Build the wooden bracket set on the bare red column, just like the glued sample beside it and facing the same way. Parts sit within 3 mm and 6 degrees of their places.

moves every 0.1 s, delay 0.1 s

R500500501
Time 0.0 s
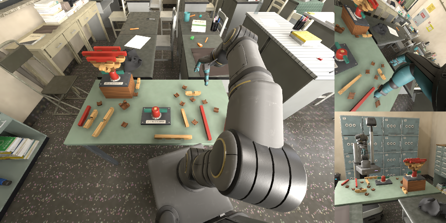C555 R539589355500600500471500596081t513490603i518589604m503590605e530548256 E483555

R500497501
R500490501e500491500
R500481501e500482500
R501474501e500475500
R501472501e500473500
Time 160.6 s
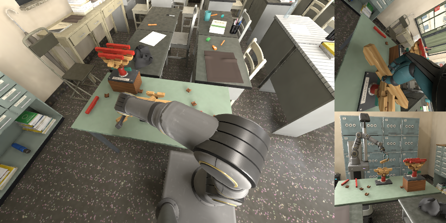C557 R459623333520597517426503568015t514525605i517553606m503552605e528546264 E510557

R528495543500476500500
R534501540501476500500
R537509536501476500500
R538515532501477500500
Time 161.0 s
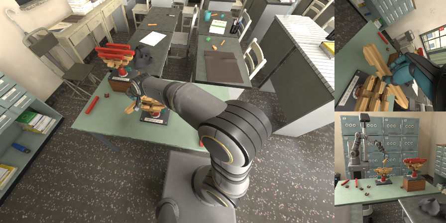C557 R466620347515597521411504545015t514525605i517553606m503552605e532547272 E510557

R535522527500478501500
R530526520500479501500
R521526513500484501500
R512523506500489500500
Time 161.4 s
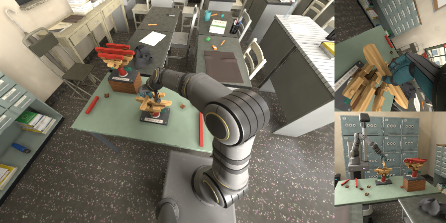C557 R477629356509597524402503521015t514525605i517553606m503552605e535551279 E510557

R506515502500494500500
hold
hold
hold
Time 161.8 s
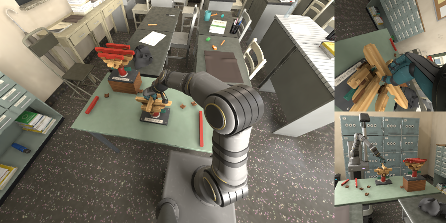C557 R480635357506597525401503511015t514525605i517553606m503552605e536553284 E510557

hold
R501504500
R501508500
R501511500
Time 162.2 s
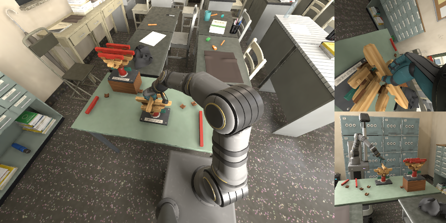C557 R479636357506597525401503511015t514525605i517553606m503552605e536553284 E510557

R501510500501500501500
R501508500
R501507500
R500506500
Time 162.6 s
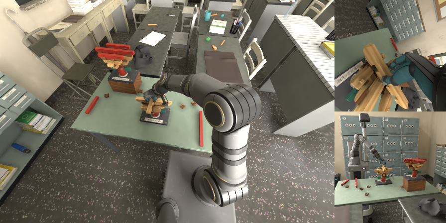C557 R480640357505597526401502511015t514525605i517553606m503552605e536554286 E510557

R501506500
R501504500
hold
hold
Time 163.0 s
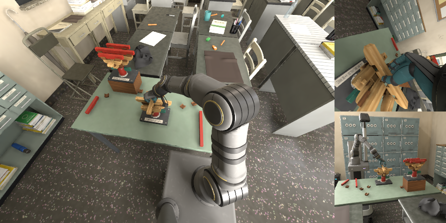C557 R479642357505597526401502511015t514525605i517553606m503552605e536554287 E510557

hold
R501503500
R501507500
R501511500501499501500
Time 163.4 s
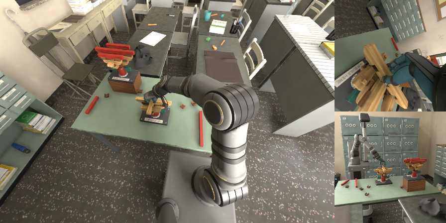C557 R479642357505597526401502511015t514525605i517553606m503552605e536554287 E510557

R501512500
R501511499
R501510500501500501500
R501506500e498502502
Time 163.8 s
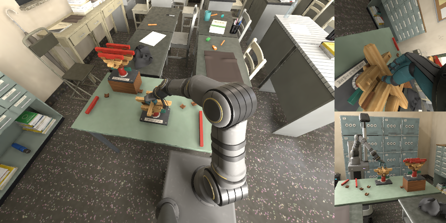C557 R479646357504596526401502510015t514525605i517553606m503552605e536556289 E510557

hold
hold
hold
hold
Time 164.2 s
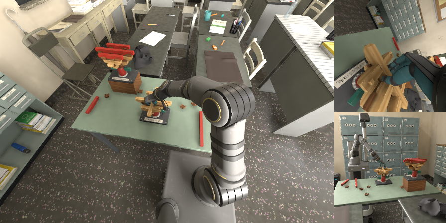C557 R479648357504596527401501511015t514525605i517553606m503552605e536556289 E510557

Rt497487499i499513500m500513500
Rt496482498i499511499m500512498
Rt497483498i498510498m500511497
R501500500t498489499i500508499m500508500
Rt499500501i501503501m500503502
